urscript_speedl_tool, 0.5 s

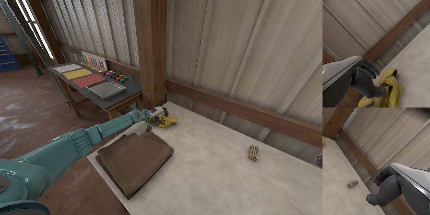R 449 341 168, 11 93 35, 29 -37 88, 38, tips 16 20 124, 21 73 125, 4 73 126. L 15 520 603, 40 85 36, -63 53 -57, 36, tips 15 -21 125, 21 -72 125, 4 -72 125. Base. Head 28 36. Camera 588, 0 59 81, 100 0 0

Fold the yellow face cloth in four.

speedl(in_tool([0.000, 0.000, 0.000, 0.00, 0.00, 0.00]), a=5) # right
rq_move(154) # right
set_thumb([0.000, 0.000, 0.000]) # right
set_index([0.000, 0.000, 0.000]) # right
set_middle([0.000, 0.000, 0.000]) # right
speedl(in_tool([0.001, -0.014, 0.021, 0.00, 0.01, 0.02]), a=5) # left
rq_move(160) # left
set_thumb([0.000, 0.000, 0.000]) # left
set_index([0.000, 0.000, 0.000]) # left
set_middle([0.000, 0.000, 0.000]) # left
set_base([0.000, 0.000, 0.000])
set_head([0.00, 0.00])
